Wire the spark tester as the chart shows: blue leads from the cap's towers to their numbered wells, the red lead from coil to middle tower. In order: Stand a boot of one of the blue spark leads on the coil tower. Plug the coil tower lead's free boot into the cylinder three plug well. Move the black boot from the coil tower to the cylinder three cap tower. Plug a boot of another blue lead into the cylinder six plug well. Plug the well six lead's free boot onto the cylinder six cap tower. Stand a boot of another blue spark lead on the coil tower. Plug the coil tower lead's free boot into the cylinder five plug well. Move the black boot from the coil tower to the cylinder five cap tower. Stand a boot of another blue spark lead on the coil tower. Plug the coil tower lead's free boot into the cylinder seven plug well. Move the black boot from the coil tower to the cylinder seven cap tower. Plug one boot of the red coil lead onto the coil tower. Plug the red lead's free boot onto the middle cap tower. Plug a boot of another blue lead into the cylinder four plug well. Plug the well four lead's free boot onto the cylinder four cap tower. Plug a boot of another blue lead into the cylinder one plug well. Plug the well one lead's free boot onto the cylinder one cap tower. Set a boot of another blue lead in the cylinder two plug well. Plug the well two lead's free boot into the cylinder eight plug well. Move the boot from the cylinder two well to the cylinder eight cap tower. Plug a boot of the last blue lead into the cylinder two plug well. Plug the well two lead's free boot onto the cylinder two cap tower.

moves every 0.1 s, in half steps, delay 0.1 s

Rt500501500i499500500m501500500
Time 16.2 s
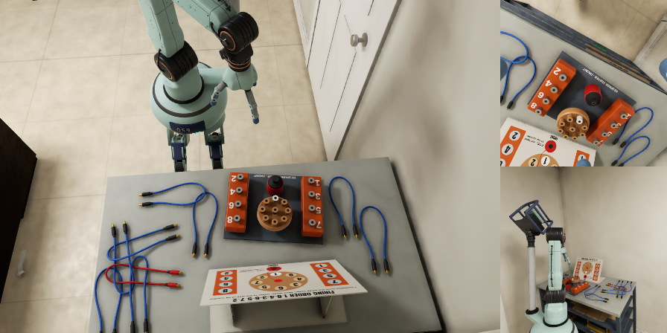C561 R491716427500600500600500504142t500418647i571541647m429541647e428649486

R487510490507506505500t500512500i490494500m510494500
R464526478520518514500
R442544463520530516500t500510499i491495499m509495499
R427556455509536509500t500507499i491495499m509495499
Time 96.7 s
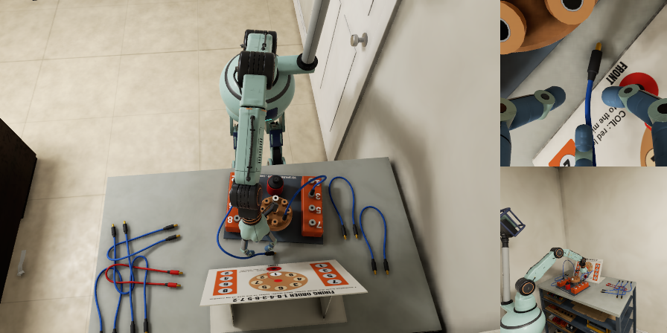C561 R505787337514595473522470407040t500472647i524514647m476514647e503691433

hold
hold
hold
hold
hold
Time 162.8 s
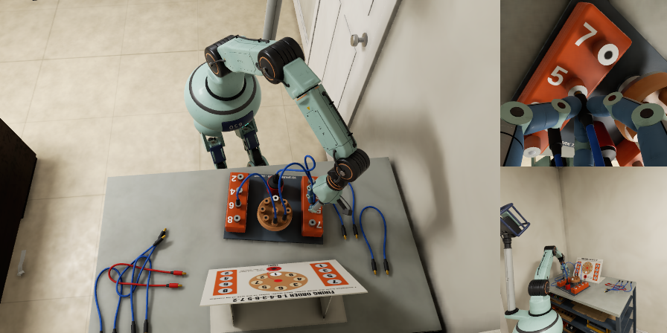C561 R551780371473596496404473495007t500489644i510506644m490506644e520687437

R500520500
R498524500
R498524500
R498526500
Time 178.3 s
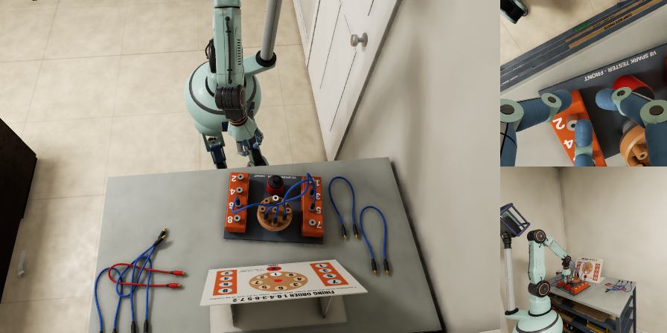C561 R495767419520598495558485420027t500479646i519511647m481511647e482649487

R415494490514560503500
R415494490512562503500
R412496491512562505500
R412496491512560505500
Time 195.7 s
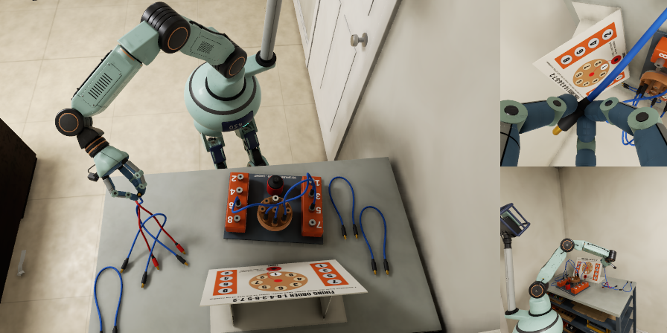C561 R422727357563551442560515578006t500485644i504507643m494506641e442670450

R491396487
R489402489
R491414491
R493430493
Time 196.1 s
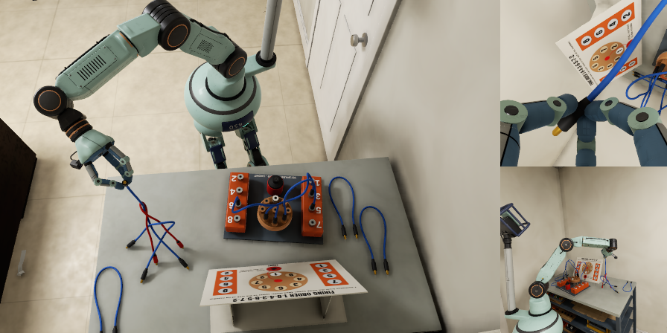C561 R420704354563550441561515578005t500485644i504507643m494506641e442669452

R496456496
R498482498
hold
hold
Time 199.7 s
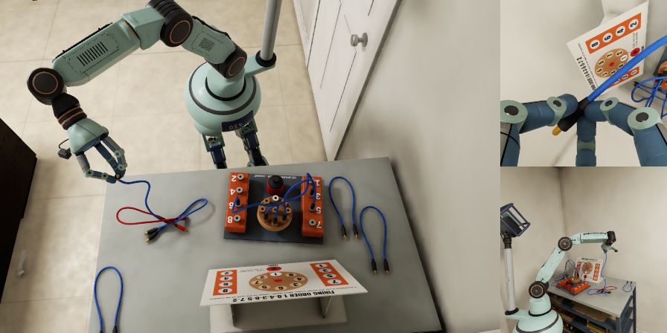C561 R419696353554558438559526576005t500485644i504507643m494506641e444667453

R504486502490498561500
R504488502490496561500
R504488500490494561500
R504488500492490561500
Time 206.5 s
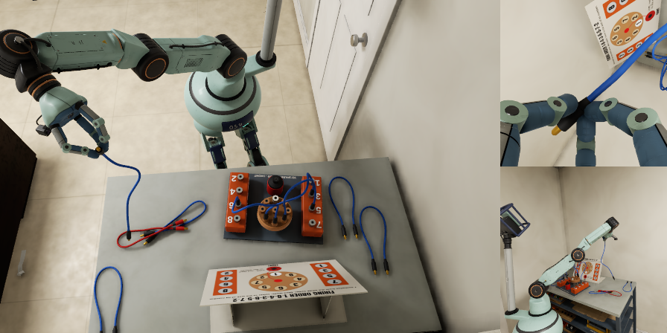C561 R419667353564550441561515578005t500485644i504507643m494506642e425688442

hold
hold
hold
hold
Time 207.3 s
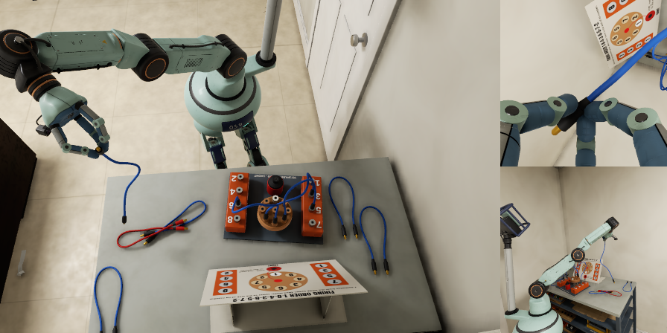C561 R419667353564550441561515578005t500485644i504507643m494506642e425688442

hold
hold
hold
hold
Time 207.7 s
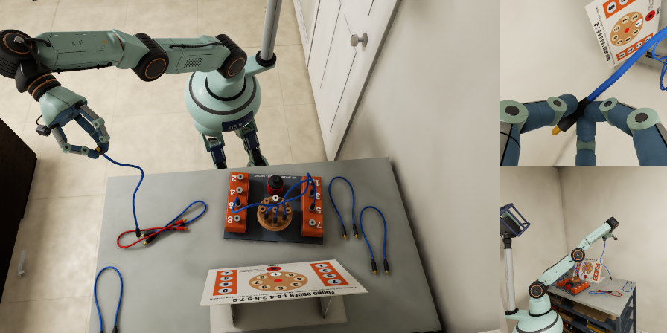C561 R419667353564550441561515578005t500485644i504507643m494506642e425688442

hold
hold
hold
hold
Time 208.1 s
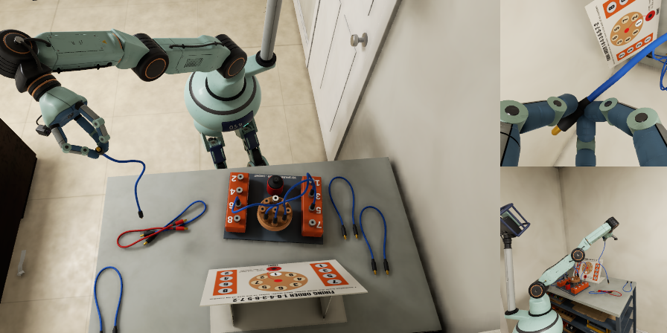C561 R419667353564550441561515578005t500485644i504507643m494506642e425688442

hold
hold
hold
hold
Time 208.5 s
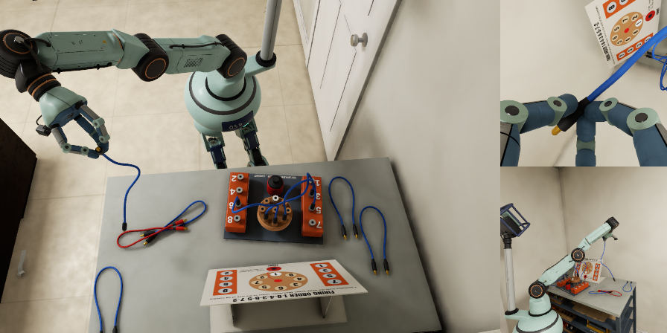C561 R419667353564550441561515578005t500485644i504507643m494506642e425688442

hold
hold
hold
hold
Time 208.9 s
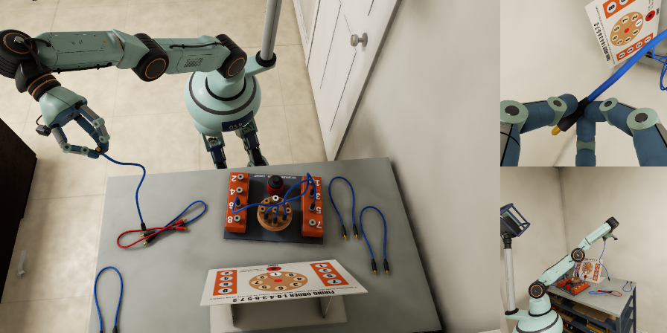C561 R419667353564550441561515578005t500485644i504507643m494506642e425688442

hold
hold
hold
hold
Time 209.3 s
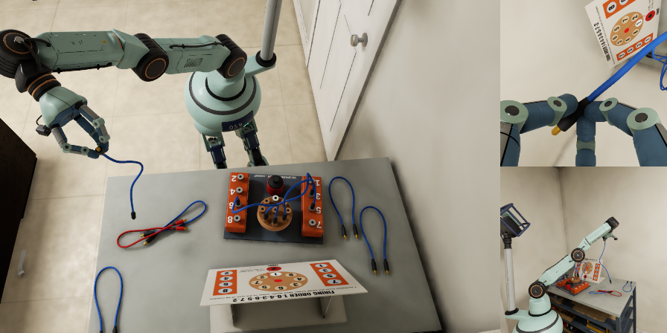C561 R419667353564550441561515578005t500485644i504507643m494506642e425688442

hold
hold
hold
hold
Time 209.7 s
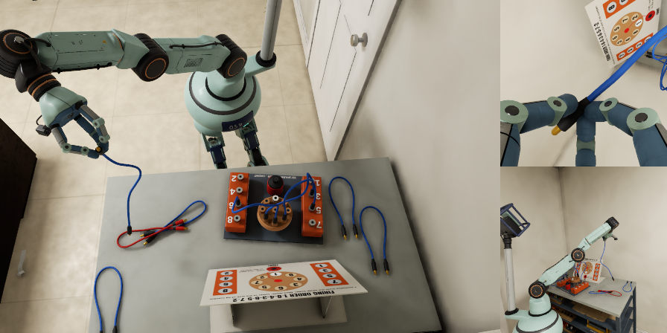C561 R419667353564550441561515578005t500485644i504507643m494506642e425688442

hold
hold
hold
hold
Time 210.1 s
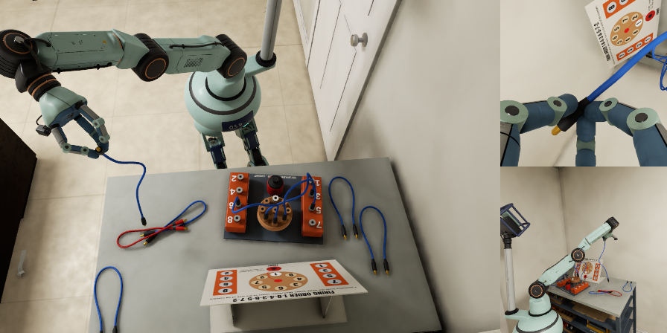C561 R419667353564550441561515578005t500485644i504507643m494506642e425688442

hold
hold
hold
hold
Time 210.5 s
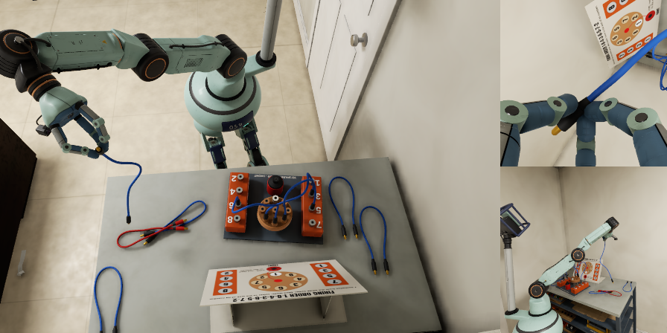C561 R419667353564550441561515578005t500485644i504507643m494506642e425688442

hold
hold
hold
hold
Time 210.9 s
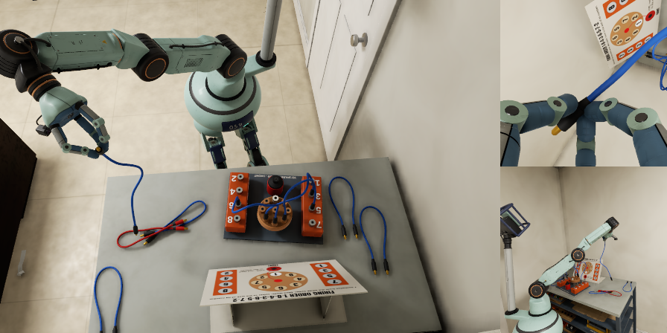C561 R419667353564550441561515578005t500485644i504507643m494506642e425688442

hold
hold
hold
hold
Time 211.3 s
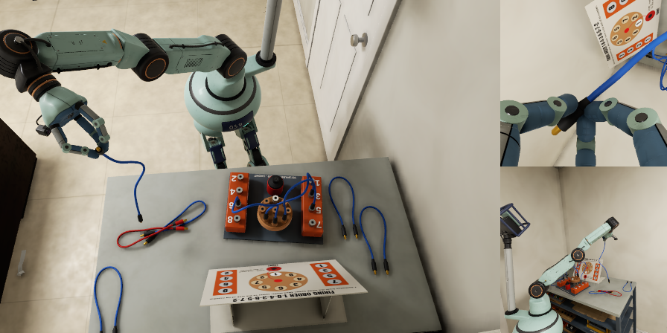C561 R419667353564550441561515578005t500485644i504507643m494506642e425688442

hold
hold
hold
hold
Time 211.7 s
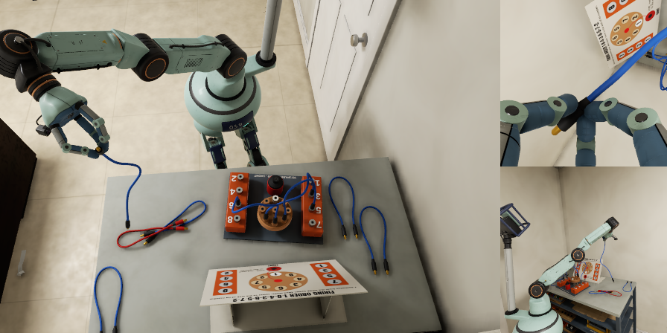C561 R419667353564550441561515578005t500485644i504507643m494506642e425688442

hold
hold
hold
hold
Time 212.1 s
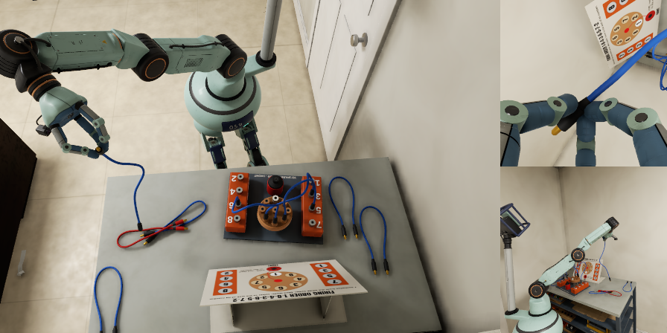C561 R419667353564550441561515578005t500485644i504507643m494506642e425688442

hold
hold
hold
hold
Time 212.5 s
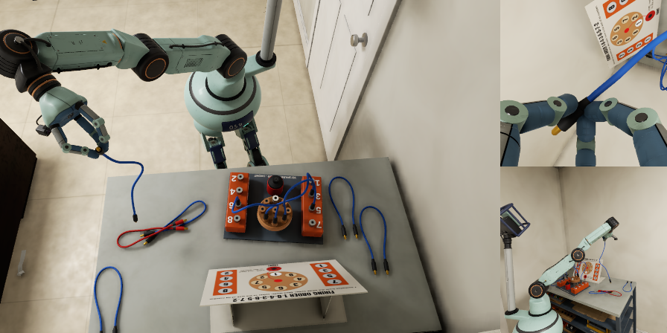C561 R419667353564550441561515578005t500485644i504507643m494506642e425688442

hold
hold
hold
hold
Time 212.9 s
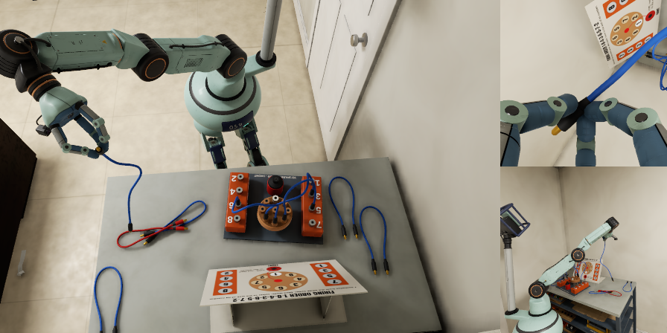C561 R419667353564550441561515578005t500485644i504507643m494506642e425688442

hold
hold
hold
hold
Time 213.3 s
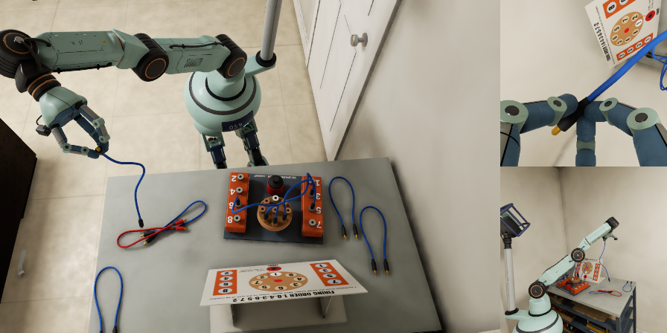C561 R419667353564550441561515578005t500485644i504507643m494506642e425688442

hold
hold
hold
hold
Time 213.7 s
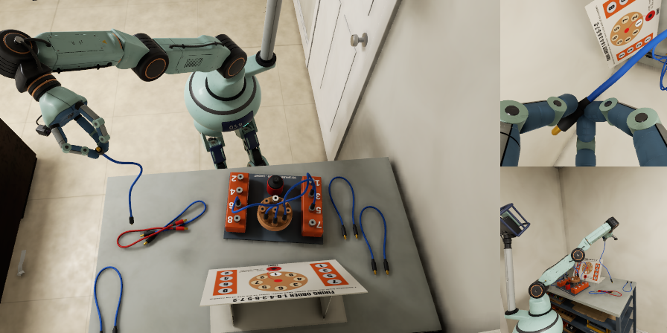C561 R419667353564550441561515578005t500485644i504507643m494506642e425688442

hold
hold
hold
R503504508506502497500e536444524
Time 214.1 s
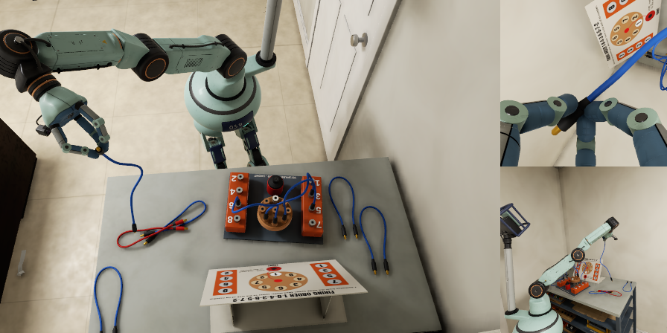C561 R419667353564550441561515578005t500485644i504507643m494506642e425688442

R508512519513504495500e562410542
R515514530515506493500
R513516527517506494500
R513520533525508494500
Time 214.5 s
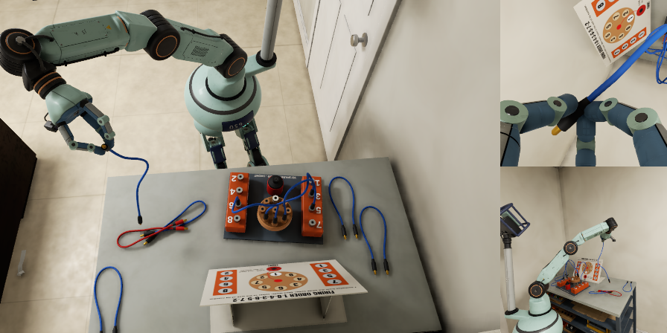C561 R422669358564552443564505577005t500485644i504507643m494506642e434675449

R520528546535512493500
R528536559541516490500
R533542572544520484500
R534548580542524478500
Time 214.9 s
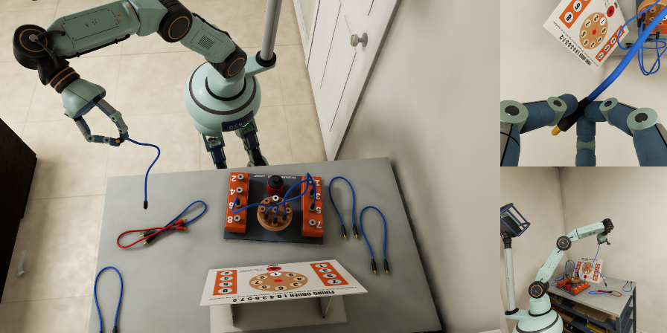C561 R426677369563560452571481568005t500485644i504507643m494506642e444665456

R537556590541526470500
R538562598540528466500
R540564600540528464500
R544564599540526462500
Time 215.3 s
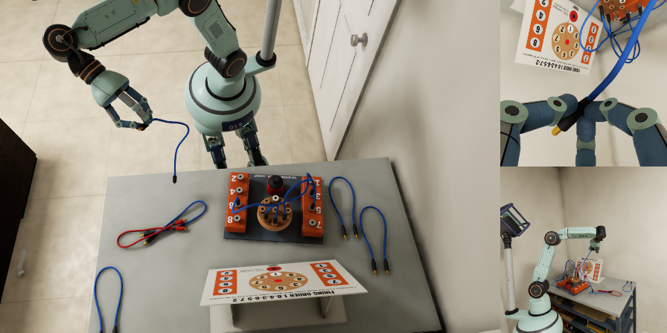C561 R435689389568559456573446541005t500485644i504507643m494506642e458655469

R547562591538524464500
R553558578538524464500
R560554566538522464500
R565550551536518463500
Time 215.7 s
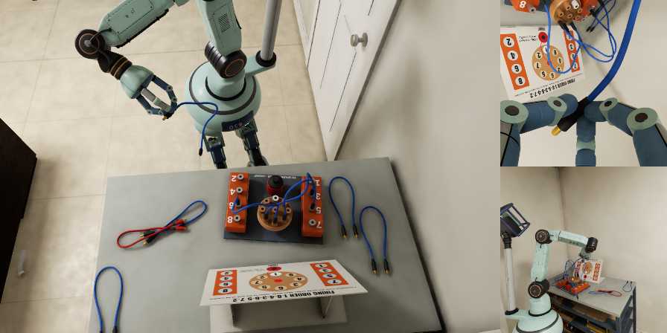C561 R446702408575550457559420509005t500485644i504507643m494506642e469651479

R571548537536516463500
R578544522536516465500
R588540507535514467500
R595534491535512469500
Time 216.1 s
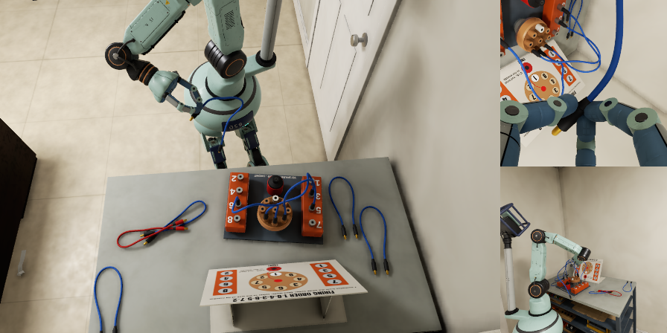C561 R463713415582540458534408480005t500485644i504507643m494506642e476650484

R601530478535510469500
R606528466537510472500
R609526459537510474500
R605528456534510477500
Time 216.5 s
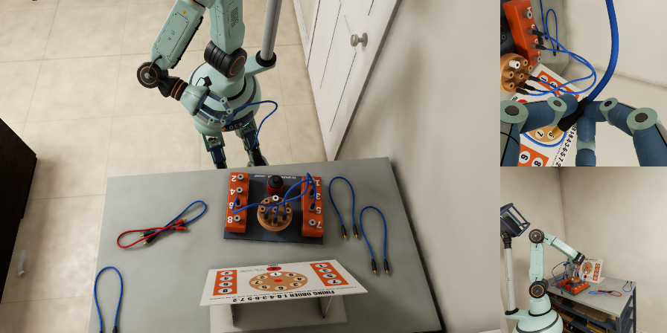C561 R483718411586533461514411456005t500485644i504507643m494506642e480649486

R599532458534508479500
R588538463532508479500
R578544466528508481500
R565552470526506484500
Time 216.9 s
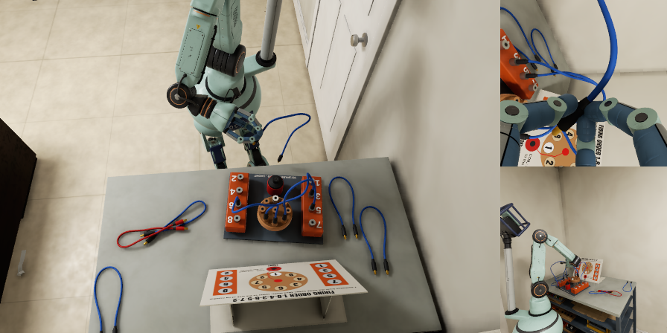C561 R507727402589527463495426432005t500485644i504507643m494506642e480650483

R555558475521506486500
R542566480517506486500
R530572485516506483500
R517574488516508481500
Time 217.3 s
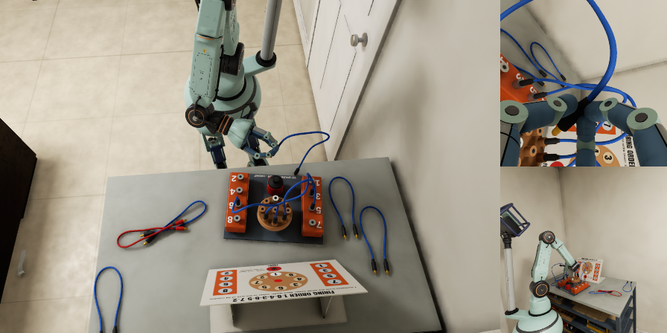C561 R518740398590523464484439422005t500485644i504507643m494506642e478653469

R509572493514510479500t500531478i468477463m530480469
R502570498514512477500t500527483i473479472m525483477
R498566498514510477500t500524486i476481476m522484481
R496562500515508475500
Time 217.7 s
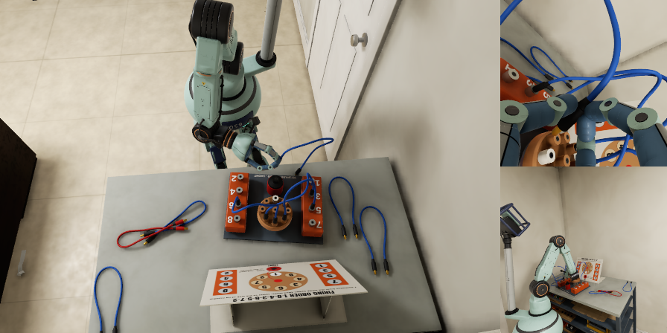C561 R520755396590512459469452418006t500485644i504507643m494506642e474663449

R496556500515508475500i475481476
R498548500517508474500
R498540498517506470500
R496528498515506473500
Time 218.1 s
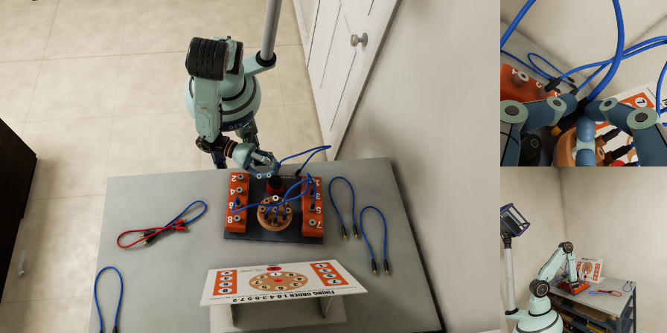C561 R519766396589500455457470415006t500484645i504507644m494506642e471679431

R498518500
R500508500
hold
hold
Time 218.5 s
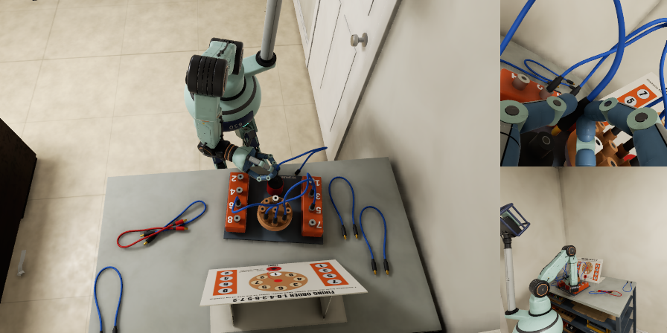C561 R519770396588494453453478415006t500484645i504507644m494506642e470687424

hold
R500500500500500498500
hold
R500502500498500498500
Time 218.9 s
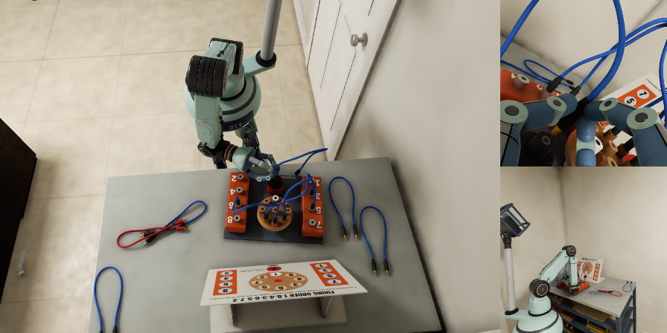C561 R519770396588494453452479415006t500484645i504507644m494506642e470687424

R500510500494500495500
R500518500495500493500
R500516500497500494500
R500510500
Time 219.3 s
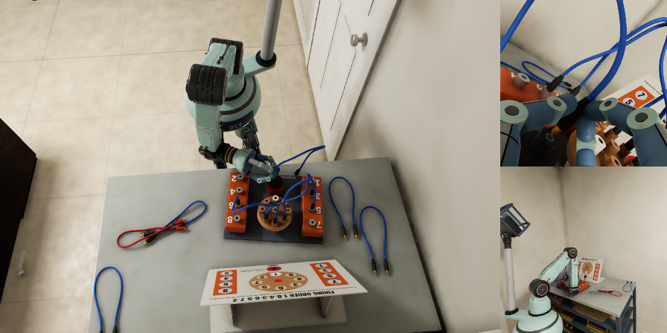C561 R519772396588489453452478415006t500484645i504507644m494506642e470692420

R500508498
R500508498
R500508500
R500506500
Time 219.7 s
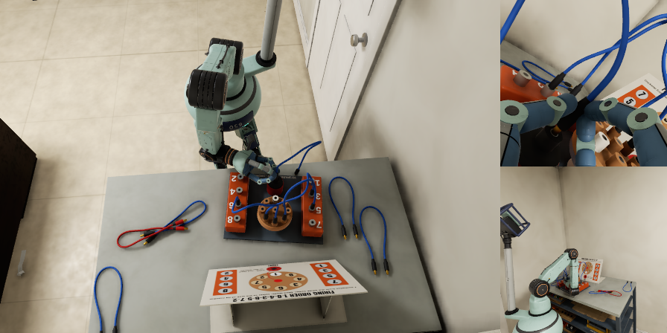C561 R519774395587488453451478415006t500485645i504507644m494506642e470695419

Rt500525485i474481475m523484480
Rt500528482i472479470m526482476
Rt500531479i469477465m529481471
Rt500534475i466476459m532479466
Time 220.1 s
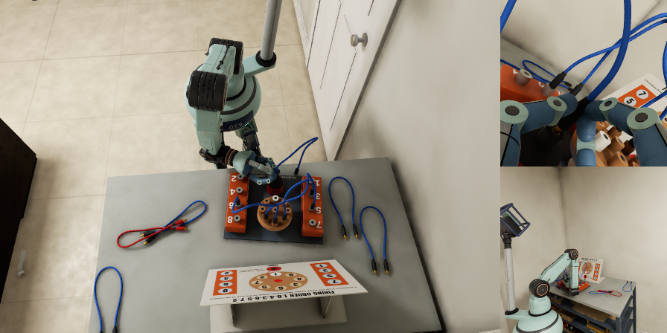C561 R519774395587488453451478415006t500485645i504507644m494506642e470696418

hold
R500504500
R500508500
R500512500
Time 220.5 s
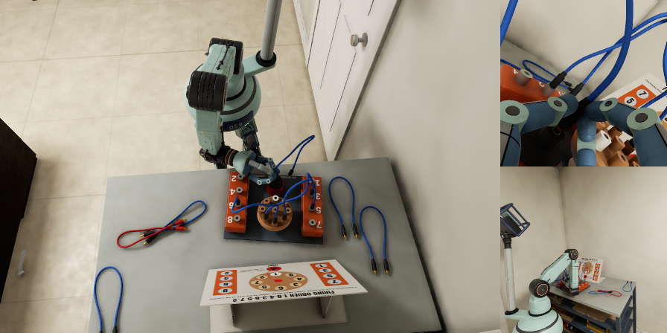C561 R519775395587488453451478415005t500485644i504507644m494507642e470696418

R500512500t500533476
R500510500
R498510500
hold
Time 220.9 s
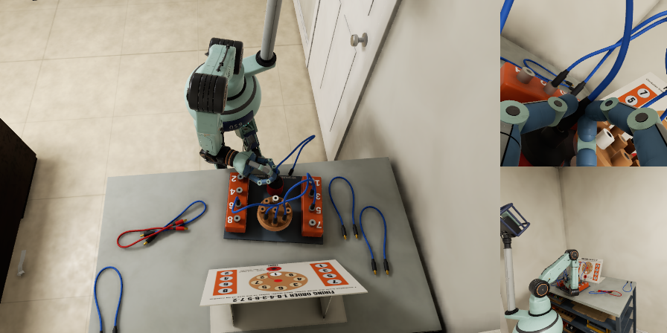C561 R519776396587488453451477416005t500486644i504507644m495507642e470697417

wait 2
R498504500
R498502500i466476460
Rt500525484i474481473m523483478
Rt500508496i494493494m505494496
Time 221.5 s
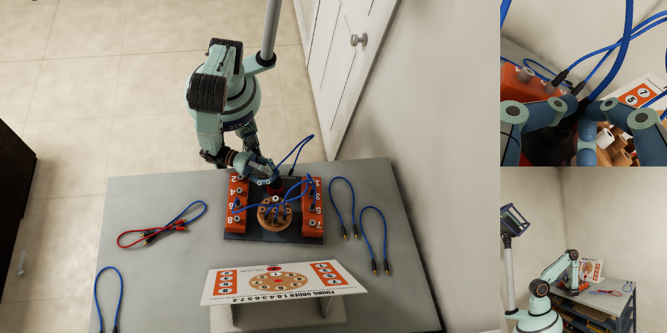C561 R519776395587488453451478416005t500486644i504507644m494507642e470697417

Rt500495502i512503502m489503504
Rt500493503i514504503m487504505
Rt500493502i513503503m485504505
Rt500496501
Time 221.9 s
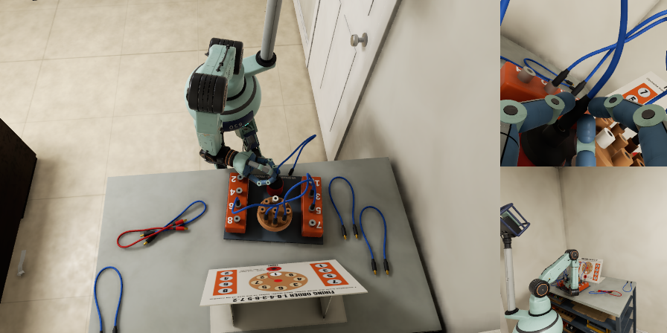C561 R519776395587488453451478415017t500481646i512509645m488509645e470697417

Rt500499500i502500501m498501501
R498500502t500501500m501500500
R489500505
R477498512i500500499
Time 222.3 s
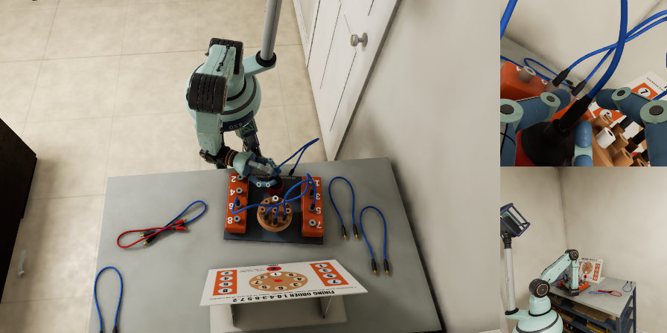C561 R519776396587489453451478416029t500478647i519511647m480511647e469697417

R464496519
R454494522
R456494522
R460494518500498502500t500497499i503502500m498501499
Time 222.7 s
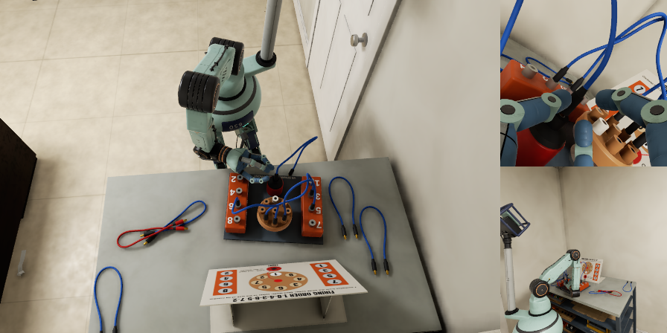C561 R512775399587489453451478416028t500478647i518511646m481511647e462697419

R456488502501500514500
R445480483503502528500t500497500
R432478473506504541500
R421480470507510549500
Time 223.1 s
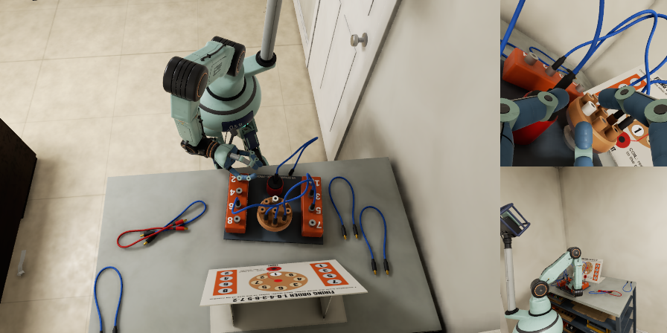C561 R503774400588495452453475416032t500476646i521512646m480512646e454688426

R418484472507516551500
R422490474509520553500
R436496476509522553500
R446498475507524553500
